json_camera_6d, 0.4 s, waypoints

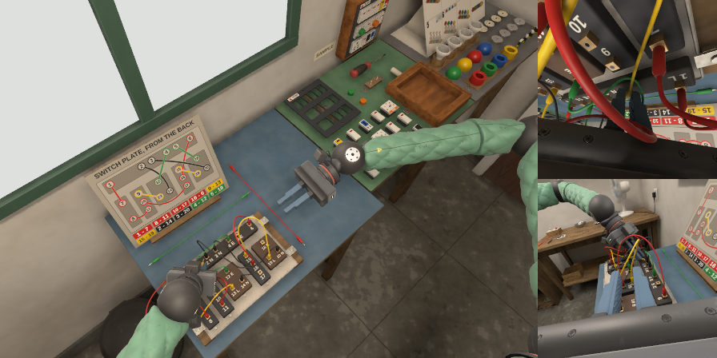R 41 68 940, -80 59 -13, -59 -70 41, 17. L -179 235 981, 4 -10 99, -100 -8 3, 8. Base. Camera 1028, 2 -52 -86
{"right": {"position": [0.041, 0.068, 0.940], "rotation": [-0.148, -0.404, -0.903, -0.587, -0.699, 0.409], "gripper": 0.017}, "left": {"position": [-0.179, 0.235, 0.981], "rotation": [-0.078, 0.992, 0.099, -0.996, -0.081, 0.028], "gripper": 0.008}, "base": [0.000, 0.000, 0.000]}

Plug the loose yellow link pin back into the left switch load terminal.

{"right": {"position": [0.042, 0.068, 0.939], "rotation": [-0.148, -0.403, -0.903, -0.587, -0.699, 0.408], "gripper": 0.017}, "left": {"position": [-0.175, 0.219, 0.917], "rotation": [0.049, 0.950, -0.307, -0.998, 0.037, -0.043], "gripper": 0.006}, "base": [0.000, 0.000, 0.000]}
